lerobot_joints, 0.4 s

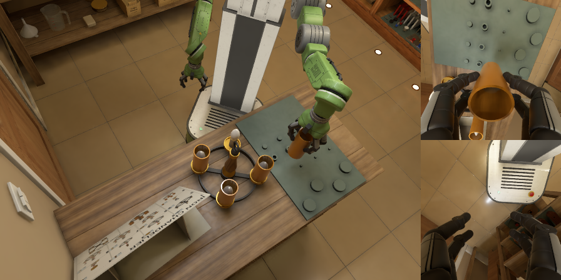R joints -9 -30 -11 105 159 75 73, 173 -184 702, 0 0 -100, -8 100 -1, 70, tips 18 -43 147, 18 43 147, -18 43 147, -18 -43 147. L joints 14 4 75 35 118 149 -16, 547 316 1088, 1 1 -100, 51 86 1, 39, tips 19 28 146, 18 -27 146, -18 -27 146, -18 28 146. Torso joints 829. Base. Camera 1162 105 2029, -48 -8 -88, -30 95 8
{"right_j1.pos": -8.7, "right_j2.pos": -30.0, "right_j3.pos": -11.1, "right_j4.pos": 105.2, "right_j5.pos": 158.5, "right_j6.pos": 75.4, "right_j7.pos": 73.0, "right_grip.pos": 55, "right_thumb_x.pos": 18.4, "right_thumb_y.pos": -43.3, "right_thumb_z.pos": 146.9, "right_index_x.pos": 18.4, "right_index_y.pos": 42.6, "right_index_z.pos": 146.8, "right_middle_x.pos": -18.4, "right_middle_y.pos": 42.6, "right_middle_z.pos": 146.8, "right_ring_x.pos": -18.4, "right_ring_y.pos": -42.6, "right_ring_z.pos": 146.8, "left_j1.pos": 14.0, "left_j2.pos": 4.0, "left_j3.pos": 74.7, "left_j4.pos": 35.1, "left_j5.pos": 118.5, "left_j6.pos": 149.2, "left_j7.pos": -15.9, "left_grip.pos": 31, "left_thumb_x.pos": 19.4, "left_thumb_y.pos": 27.7, "left_thumb_z.pos": 145.9, "left_index_x.pos": 18.4, "left_index_y.pos": -27.3, "left_index_z.pos": 146.2, "left_middle_x.pos": -18.4, "left_middle_y.pos": -27.2, "left_middle_z.pos": 145.8, "left_ring_x.pos": -18.4, "left_ring_y.pos": 28.0, "left_ring_z.pos": 146.1, "t1.pos": 828.8, "forward.pos": 0.0, "left.pos": 0.0, "turn_left.pos": 0.0}

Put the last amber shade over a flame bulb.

{"right_j1.pos": -8.6, "right_j2.pos": -29.8, "right_j3.pos": -11.2, "right_j4.pos": 105.0, "right_j5.pos": 158.6, "right_j6.pos": 75.3, "right_j7.pos": 72.9, "right_grip.pos": 56, "right_thumb_x.pos": 18.4, "right_thumb_y.pos": -43.2, "right_thumb_z.pos": 146.9, "right_index_x.pos": 18.4, "right_index_y.pos": 42.9, "right_index_z.pos": 146.8, "right_middle_x.pos": -18.4, "right_middle_y.pos": 42.9, "right_middle_z.pos": 146.8, "right_ring_x.pos": -18.4, "right_ring_y.pos": -42.9, "right_ring_z.pos": 146.8, "left_j1.pos": 2.4, "left_j2.pos": 0.4, "left_j3.pos": 85.3, "left_j4.pos": 29.7, "left_j5.pos": 113.4, "left_j6.pos": 155.5, "left_j7.pos": -2.4, "left_grip.pos": 19, "left_thumb_x.pos": 18.8, "left_thumb_y.pos": 18.0, "left_thumb_z.pos": 143.3, "left_index_x.pos": 18.4, "left_index_y.pos": -11.0, "left_index_z.pos": 141.5, "left_middle_x.pos": -18.4, "left_middle_y.pos": -12.9, "left_middle_z.pos": 141.8, "left_ring_x.pos": -18.4, "left_ring_y.pos": 12.0, "left_ring_z.pos": 141.5, "t1.pos": 829.7, "forward.pos": 0.0, "left.pos": 0.0, "turn_left.pos": 0.0}
